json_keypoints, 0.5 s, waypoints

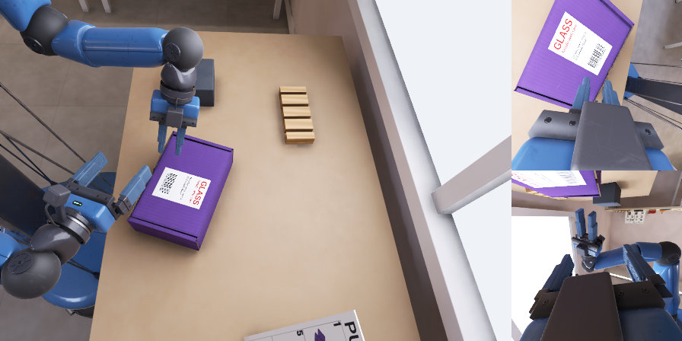R 409 -54 201, 24 96 -16, -96 21 -19, 94. L 465 50 132, -13 -43 -89, -96 -16 22, 26. Base. Camera 659 -323 769, 1 48 -88, 99 14 8
{"right": {"points": [380.2, -168.6, 219.3, 464.1, -65.9, 211.3, 354.8, -41.6, 189.8]}, "left": {"points": [480.1, 102.2, 238.8, 442.5, 46.6, 136.7, 487.1, 53.9, 126.7]}, "base": [0.0, 0.0, 0.000]}

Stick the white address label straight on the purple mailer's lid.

{"right": {"points": [380.2, -168.9, 219.5, 464.2, -66.2, 211.0, 354.9, -41.9, 189.7]}, "left": {"points": [459.0, 169.2, 269.8, 413.2, 94.0, 170.4, 515.0, 142.0, 152.5]}, "base": [-0.1, -0.1, 0.000]}
